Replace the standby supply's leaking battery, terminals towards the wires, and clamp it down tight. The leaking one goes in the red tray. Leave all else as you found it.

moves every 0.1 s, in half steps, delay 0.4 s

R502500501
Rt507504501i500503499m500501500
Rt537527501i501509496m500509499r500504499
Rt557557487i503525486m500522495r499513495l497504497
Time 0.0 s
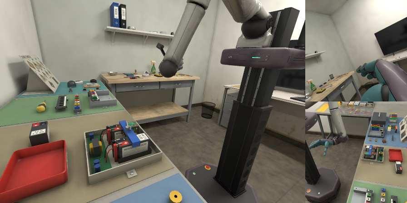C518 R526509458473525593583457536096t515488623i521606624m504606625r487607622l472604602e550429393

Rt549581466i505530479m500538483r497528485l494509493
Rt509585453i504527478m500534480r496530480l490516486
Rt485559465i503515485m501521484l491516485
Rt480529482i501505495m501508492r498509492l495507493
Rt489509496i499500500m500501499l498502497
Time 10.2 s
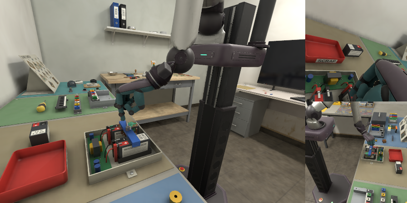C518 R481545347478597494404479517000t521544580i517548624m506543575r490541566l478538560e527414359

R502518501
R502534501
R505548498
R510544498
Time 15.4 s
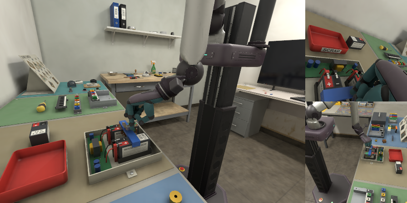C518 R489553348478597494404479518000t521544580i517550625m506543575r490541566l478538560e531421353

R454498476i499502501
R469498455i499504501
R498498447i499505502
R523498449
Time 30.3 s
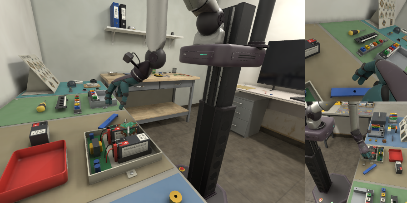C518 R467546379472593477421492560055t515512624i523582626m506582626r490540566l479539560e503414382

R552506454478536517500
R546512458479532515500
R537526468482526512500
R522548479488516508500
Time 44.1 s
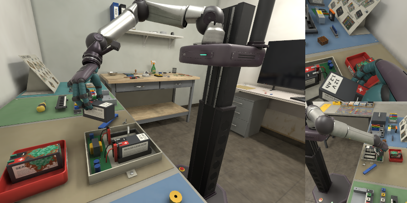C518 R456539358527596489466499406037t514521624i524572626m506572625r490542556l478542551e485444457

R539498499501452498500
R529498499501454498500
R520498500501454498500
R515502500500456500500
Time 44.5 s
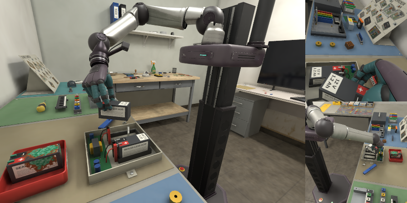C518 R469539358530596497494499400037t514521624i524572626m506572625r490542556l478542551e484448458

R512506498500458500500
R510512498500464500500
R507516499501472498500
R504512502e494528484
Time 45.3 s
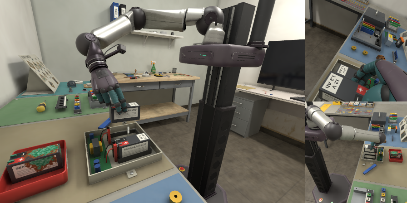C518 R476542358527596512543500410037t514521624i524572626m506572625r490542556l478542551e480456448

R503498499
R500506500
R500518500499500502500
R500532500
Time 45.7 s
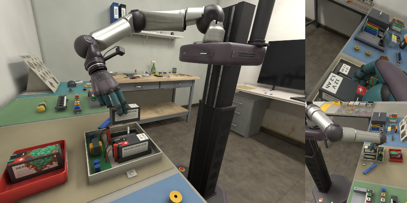C518 R476543358527595513546500411037t514521624i524572626m506572625r490542556l478542551e480459447

R501542498499500502500
R502544501
R500542500
R502532501
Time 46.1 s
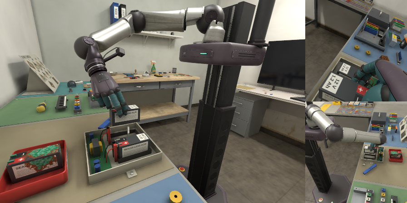C518 R475545358527595513546500411037t514521624i524572626m506572625r490542556l478542551e480459447

R502522501
R502510501
hold
hold
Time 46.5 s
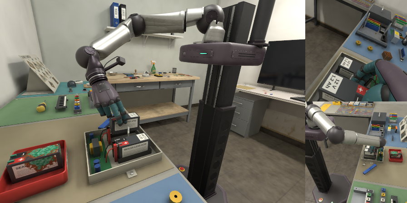C518 R475553358526596513546500411037t514521624i524572626m506572625r490542556l478542551e480464446

hold
R500498500t507542483i497477493r500501500
R498500499501500498500
R498502499
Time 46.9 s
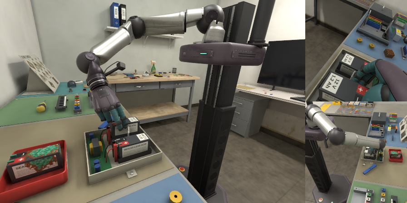C518 R475556358526596513546500411037t514521624i524572626m506572625r490542556l478542551e479466445

R499502502
R501502503
R502504501
R502504501501500498500
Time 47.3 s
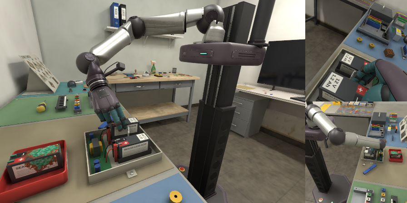C518 R475557358526596513546500411037t516520624i523572626m506571625r490543556l478542551e479467444

R502506501502500494500t504543482m500480492
R502508501
R502512501502500494500
R502514501
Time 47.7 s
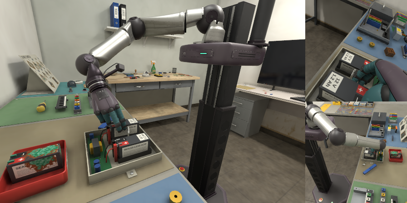C518 R475558358527595513546499411037t516520624i523572626m506572625r490543556l478542551e479467444

R501516503
hold
hold
R502504501
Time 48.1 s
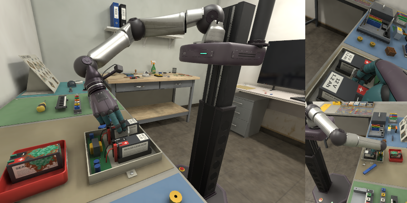C518 R475559358530594514546499411036t515521624i523572626m507572625r490543556l478542551e479469442

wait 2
R502492501
R502482501e501496509
R502472501e502490512
R502466501e501486509
R502472501e498484504
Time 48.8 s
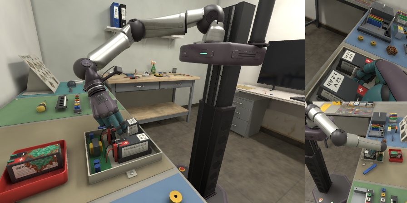C518 R475560358530594515546499411036t516521624i523572626m507572625r490543556l478542551e479470441

R502484501
hold
hold
hold
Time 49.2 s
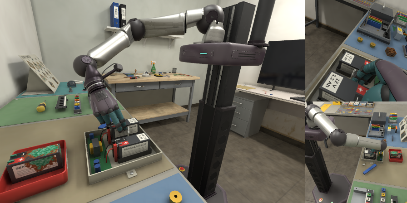C518 R475556358530594515546499411037t515521624i523572626m507572625r490543556l478542551e479468443

hold
hold
R501496503
hold
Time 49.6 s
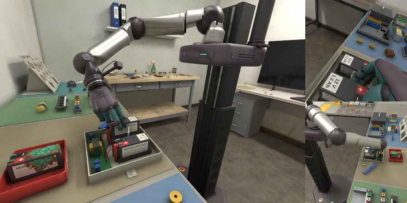C518 R475556358530594514546499411037t515521624i523572626m507572625r490543556l478542551e479468443

hold
R499500502497500501500
R499504502497498503500
R499506502
R502504501
R502504501
R502504501
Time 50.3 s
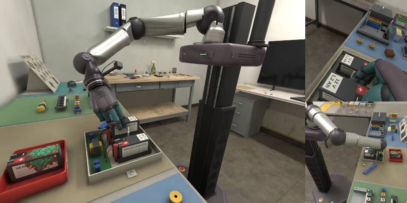C518 R475556358529595514546499411037t515521624i523572626m507572625r490543556l478542551e479468444

R502506501501500498500
R502506501502500496500
R502508501502500494500t504542483
R500508500
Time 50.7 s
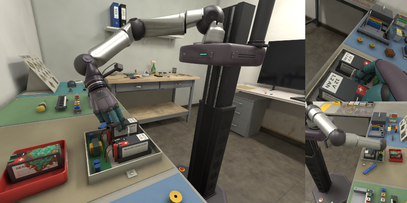C518 R475558358528595513547498412037t515521624i523572626m507572625r490543556l478542551e479469444

R500510500
R502508501
R502504501
R502500501
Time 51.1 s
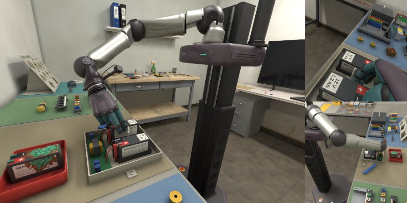C518 R475559358530594514547498412037t515521624i523572626m507572625r490543556l478542551e479471442

hold
hold
R502502501t502523494i499488497m499489497
Rt499500500i500499500m500499500
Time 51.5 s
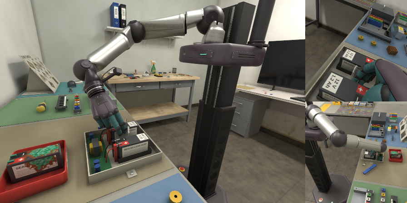C518 R475561358531594514547498412037t515521624i523572626m507572625r490543556l478542551e479472442

R501500503t500498500i500502500m500502500
R499494502t500496500i500504500m500504500
R497474501t500490500i500509500m500509500r500499502l500499501
R494452498500504500500t500492499i500509499m500509499r500500504l501497503
R494434498502510501500t500497500i500503500m500503500r500499504l501498505
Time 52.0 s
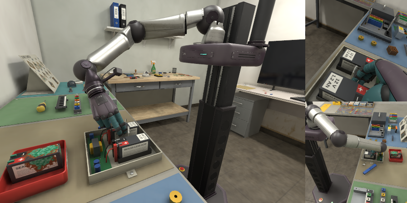C518 R475561358530594514547498412039t515519624i523574626m506573626r490543556l478542551e479472441

R493430501503520503500t500507500i500496500m500495500r500498508l501499508
R492442508505530504500i500490500m500490500l500500506e508452542
R489458515504538506500i500495500m500495500e512456550
R488476523504542506500t500504500i500495500m500496500
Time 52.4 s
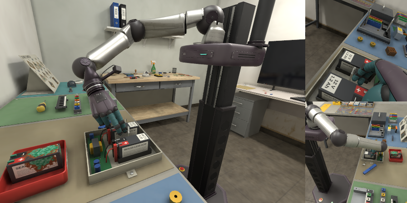C518 R474557358531594514546498411057t515511624i523583625m507583625r490543559l479540553e479467443

R487488527506544507500
R487496531506546507500t501513498i500492499m500492498r500500498l500500498
R487500531506546507500t500504499i500497499m500497499r500500499l501500500
R489502532506548507500t500498500i500501500m500501500r500500501
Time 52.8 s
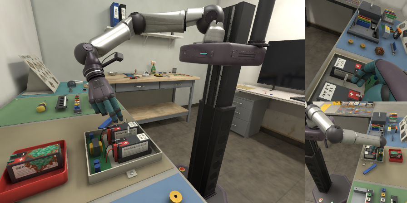C518 R472547359530595511529502404042t515518624i523575626m507575625r490540566l479539560e481459451

R487502531505546509500m500504501r500500501l500500501
R489502532505546509500
R487500531505546509500
R490500530506546507500
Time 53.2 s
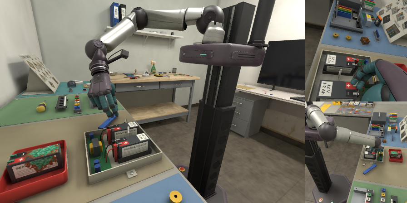C518 R469547364529596506502506400029t515526623i523570625m507570624r490540565l479539559e484451457

R488502530506546507500
R490502530506546507500
R490502530506546507500
R490500530506546507500
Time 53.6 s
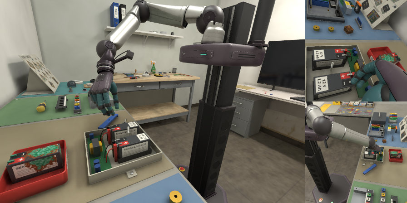C518 R467547369526597502474508404037t515521624i524572625m507573625r490540566l478539560e486440459

R488502530506546507500
R488500530505546509500
R488502530507546509500
R488500530507546509500
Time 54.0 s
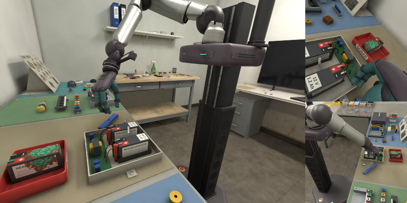C518 R464548374522598498448510415037t515521624i524572625m507573625r490540566l478539560e488426451

R488502530508548508500
R488502530506548507500
R488506530506546507500
R488508528508546508500
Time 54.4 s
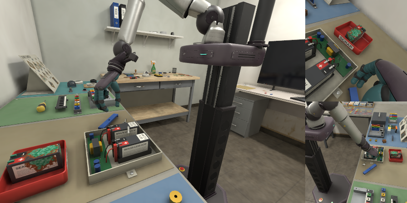C518 R462548378518598496429510431037t515521624i524572625m507573625r490540566l478539560e489417438

R489514526508544508500
R493518523508544508500
R493524521506544507500
R495528517506544507500
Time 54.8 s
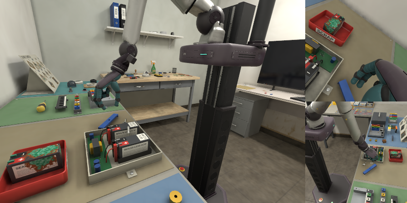C518 R459549383512599495412509454037t515521624i524572625m507573625r490540566l478539560e491411421

R496534516506542507500
R496538514506542507500
R497540512506540507500
R496534509506534507500
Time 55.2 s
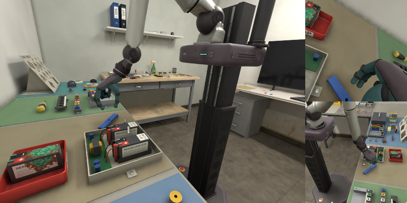C518 R457553388506600496402506483037t515521624i524572625m507573625r490540566l478539560e493413403

R499526508505528504500
R500514506
hold
hold
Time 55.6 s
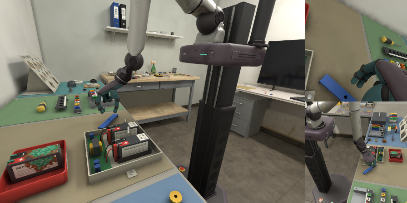C518 R456559390502600498400502508037t515521624i524572625m507573625r490540566l478539560e494421389

R501500503
hold
hold
hold
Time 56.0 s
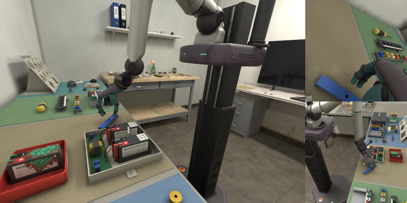C518 R456562391500600500402500518037t515521624i524572625m507573625r490540566l478539560e495423385

R502506501t500501500m500499500
R502512501499502502500
R502520501
R499524502
R501526503
R501526503t500505500i500494500m500495500
R502520501t500511500i500488500m500489500
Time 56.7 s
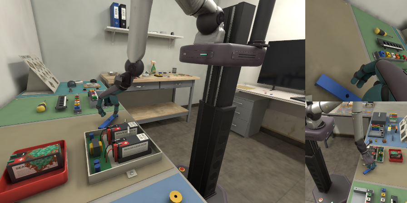C518 R456563391500600500402500518036t515522624i524572625m507572625r490540566l478539560e494425385

R502514501t500505500i500494500m500495500
Rt500505499i500498499m500498499l501500499
Rt501510497i499496498m500497498r500500497l501500497
R501502503t501516495i499493497m499493497
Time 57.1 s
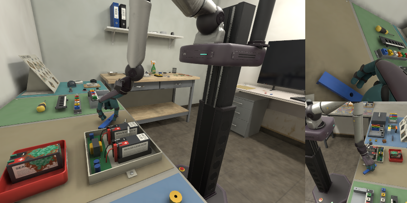C518 R456567391500600500402500518033t515523624i524571626m507571625r490540566l478539560e492429385

Rt501514496i499493498r500500497l501500497
Ri499492498r500500497l501500497
hold
Ri499493498r500500497l500500498
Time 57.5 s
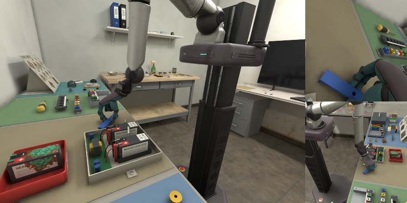C518 R456569390500600500402500518020t515530624i523565625m507565624r490540564l479539558e492430385

Rt502514496r500500497l500500498
R502496501
R502490501r500501498l500501498
R502472501
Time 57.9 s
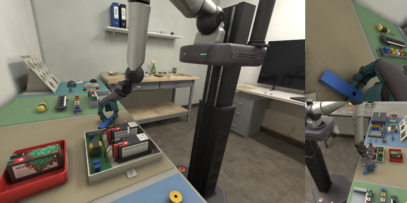C518 R456569391500600500402500518019t515530623i523564625m506564624r490540560l479539554e492430385

R501448503
R500416500500498500500t501514496m500494498r499501499l500501499
R505396498500496500500
R517404479500488500500
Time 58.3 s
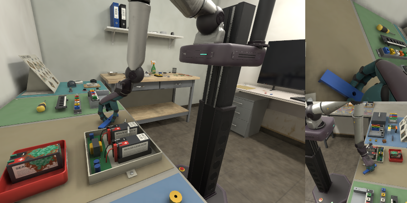C518 R456568391500600500402500518019t515530624i523564625m506564624r491541558l479540552e492429385

R533428457500480500500r500501499l500501500
R551462430500468500500
R563482411500460500500
R572496400500454500500
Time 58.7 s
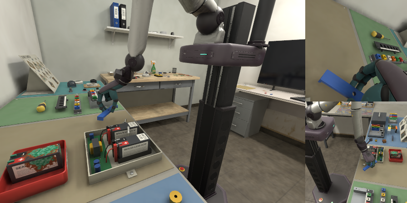C518 R456553389500600500401500516019t515530624i523564625m506564624r490542557l478541551e499415386

R573498396500452500500
R573500396498452499500
R573500398498452499500
R568500409500456500500
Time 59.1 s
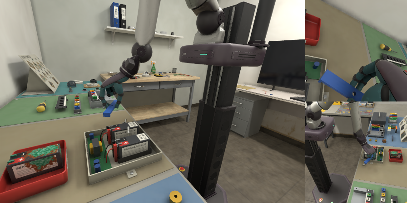C518 R464548378500600500400500498019t515530624i523564625m506564624r490542556l478542551e505410384

R559504421500462500500
R542514446500474500500
R524522469498484499500
R511518489
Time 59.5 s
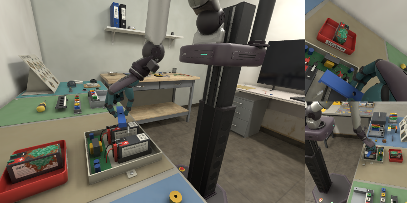C518 R477548360500600500405500469019t515530624i523564625m506564624r490542556l478542551e509409378

hold
hold
hold
hold
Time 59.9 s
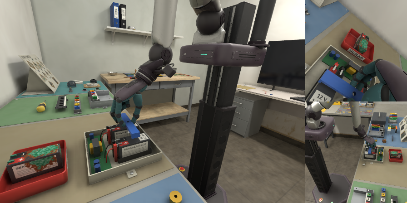C518 R484551350500600500411500455019t515530624i523564625m506564624r490542556l478542551e511412373

R499498502
R498498504
hold
hold
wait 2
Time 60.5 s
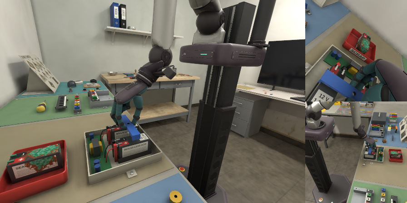C518 R484551350500600500411500455019t515530624i523564625m506564624r490542556l478542551e511412373

R501500503
R501500503498498499500
R501504503
R501506503
R501512503
R501516503
R501520503
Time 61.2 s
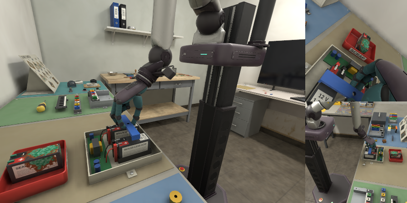C518 R484552350500600499411500454019t515530624i523564625m506564624r490542556l478542551e510413374

R501520503
R501516503
R501512503
hold
